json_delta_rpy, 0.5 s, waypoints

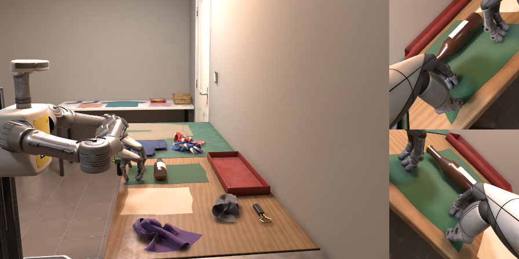R 518 -63 17, 0 0 -100, 98 22 0, 30, tips 14 26 134, 25 72 135, 6 73 135, -11 72 132. L 519 114 17, 1 0 -100, -97 25 -1, 30, tips 15 -28 134, 25 -74 136, 6 -73 135, -11 -73 131. Base. Camera 622 -1627 571, 11 97 -21, 99 -11 1

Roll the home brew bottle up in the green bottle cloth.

{"right": {"position": {"x": 0.5, "y": 0.0, "z": -1.9}, "grip": 0.11, "thumb": {"thumb_x": 1.6, "thumb_y": 10.0, "thumb_z": 0.2}, "index": {"index_x": 0.3, "index_y": -10.9, "index_z": 0.2}, "middle": {"middle_x": 0.0, "middle_y": -9.9, "middle_z": 0.0}, "ring": {"ring_x": 0.0, "ring_y": -11.9, "ring_z": -0.4}}, "left": {"position": {"x": -0.6, "y": -0.1, "z": -2.9}, "rotation": {"roll": 0.2, "pitch": 0.4, "yaw": 0.0}, "grip": 0.15, "thumb": {"thumb_x": 1.5, "thumb_y": -7.0, "thumb_z": 0.1}, "index": {"index_x": 0.4, "index_y": 5.3, "index_z": -1.2}, "middle": {"middle_x": 0.0, "middle_y": 9.8, "middle_z": 0.0}, "ring": {"ring_x": 0.0, "ring_y": 9.9, "ring_z": 0.0}}}
